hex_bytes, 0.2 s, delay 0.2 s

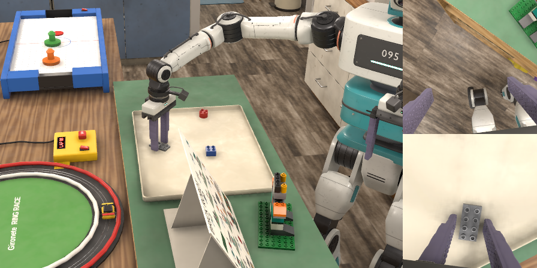R -113 1023 1646, -1 100 0, -50 0 -87, 46. L 492 790 1196, 0 100 0, -80 0 60, 128. Base. Camera 1042, 1 51 86, 100 -2 0

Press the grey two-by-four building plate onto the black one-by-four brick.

8008008008007F7800FF7800800800800800800000800800800
